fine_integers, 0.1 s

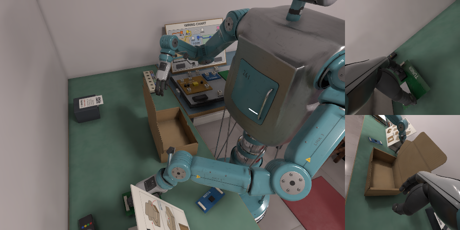R 381 -291 154, 0 0 -100, 71 71 0, 40, tips 15 20 124, 21 74 125, 4 75 125. L 606 127 35, -1 -12 -99, -100 6 0, 78, tips 14 -2 125, 21 -94 126, 5 -94 126. Base. Camera 661 467 728, -29 -68 -67, -92 39 1
38118,-29059,15361,12029,29014,4,3969,1515,1981,12414,2063,7442,12517,398,7459,12497,60585,12713,3524,20980,-22196,1255,7755,1437,-151,12535,2120,-9370,12597,468,-9441,12554,0,0,0

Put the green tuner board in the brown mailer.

38075,-29038,15360,12028,29012,0,3998,1567,1941,12373,2105,7521,12490,400,7466,12493,60580,12710,5724,20954,-22172,1250,6257,1737,-3451,12235,2020,-7070,12597,424,-8586,12508,-25,7,3
